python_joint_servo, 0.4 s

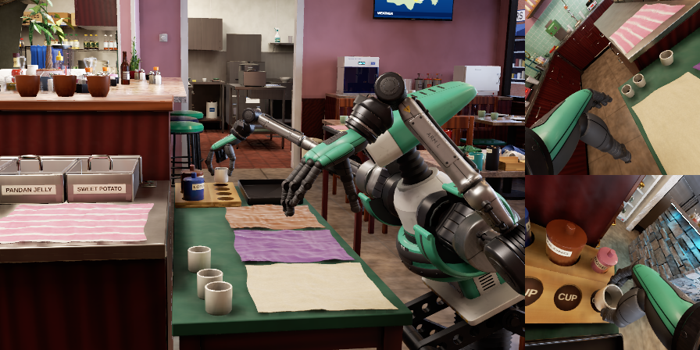R joints 138 76 -84 46 82 -76 -11, 579 -708 64, 1 1 -100, 93 -36 0, 41, tips 15 17 124, 24 73 125, 7 73 125, -10 43 56, -22 41 51. L joints 151 82 -71 111 95 -104 30, 480 357 195, 0 0 -100, -100 0 0, 96, tips 15 12 123, 21 -106 124, 4 -106 125, -13 -107 122, -28 -104 102. Torso joints 30. Base. Camera 717 1332 432, -13 -97 -18, -99 13 2
right.servo_j([2.416, 1.325, -1.463, 0.802, 1.439, -1.325, -0.192])
right.gripper.move(0.041)
right.move_thumb(0.015, 0.017, 0.124)
right.move_index(0.024, 0.073, 0.125)
right.move_middle(0.007, 0.073, 0.125)
right.move_ring(-0.010, 0.043, 0.056)
right.move_little(-0.022, 0.041, 0.051)
left.servo_j([2.632, 1.428, -1.242, 1.943, 1.658, -1.814, 0.526])
left.gripper.move(0.096)
left.move_thumb(0.015, 0.012, 0.123)
left.move_index(0.021, -0.106, 0.124)
left.move_middle(0.004, -0.106, 0.125)
left.move_ring(-0.013, -0.107, 0.122)
left.move_little(-0.028, -0.104, 0.102)
torso.move(0.030)
base.move(0.000, 0.000, 0.000)

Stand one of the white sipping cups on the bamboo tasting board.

right.servo_j([2.392, 1.337, -1.463, 0.820, 1.451, -1.304, -0.184])
right.gripper.move(0.026)
right.move_thumb(0.015, 0.032, 0.121)
right.move_index(0.023, 0.065, 0.123)
right.move_middle(0.007, 0.066, 0.123)
right.move_ring(-0.010, 0.042, 0.056)
left.servo_j([2.632, 1.429, -1.241, 1.944, 1.658, -1.813, 0.526])
